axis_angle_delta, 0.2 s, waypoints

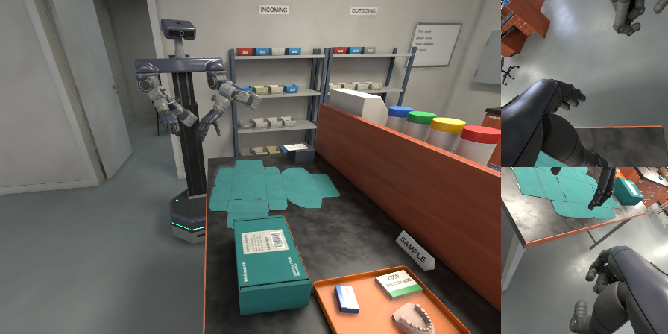R 402 -103 959, 0 0 -100, 93 37 0, 18, tips 17 24 107, 17 70 107, 6 44 75, -10 40 66, -22 40 60. L 537 66 980, 0 0 -100, -31 95 0, 90, tips 15 6 124, 21 -99 126, 4 -99 125, -12 -100 122, -28 -99 105. Base. Camera 1650 -80 1337, -86 28 -44, 32 95 -2

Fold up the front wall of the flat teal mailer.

right rotation: -0.42 -0.66 -0.63 0.2; gripper: 1.8; thumb: 0.0 0.0 0.0; index: -0.1 0.0 0.0; middle: 0.0 0.0 0.0; ring: 0.0 0.0 0.0; little: 0.0 -0.1 0.0
left position: -0.1 0.1 0.0; rotation: -0.38 0.44 0.81 0.3; gripper: 9.0; thumb: 0.0 0.0 0.0; index: 0.0 0.0 -0.1; middle: 0.0 0.0 0.0; ring: 0.0 0.0 0.0; little: 0.0 -0.1 0.0
base: 4.4 -10.3 8.5
